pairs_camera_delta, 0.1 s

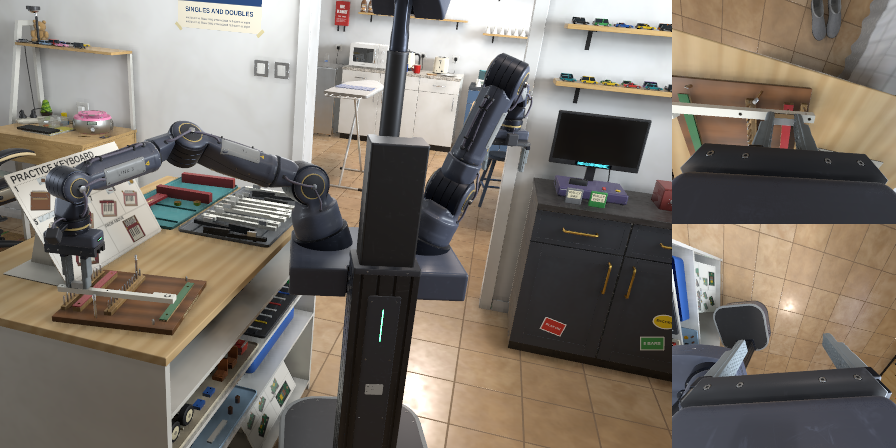R 529 -181 1819, -8 93 35, 100 5 8, 110. L -565 126 1258, -7 93 35, -99 -10 6, 27. Base. Camera 1544, 8 -93 -35

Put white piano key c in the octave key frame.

L: position x=+0 y=+3 z=+1 rotation rx=-0.1 ry=+0.0 rz=+0.0 grip=-27 | base forward=+0 left=+0 turn_left=+0.0
